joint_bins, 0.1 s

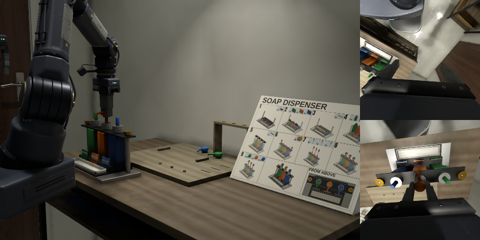R joints -48 38 -46 97 8 57 33, 462 -125 981, 0 1 -100, 48 88 0, 28. L joints -25 -8 -8 110 -20 84 20, 310 231 1123, 0 0 -100, 0 100 0, 110. Torso joints 520. Base. Camera -790 -903 1192, 92 37 -16, 37 -93 0

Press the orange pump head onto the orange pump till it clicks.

128 128 128 128 128 128 128 45 128 128 128 128 128 128 128 255 128 128 128 128
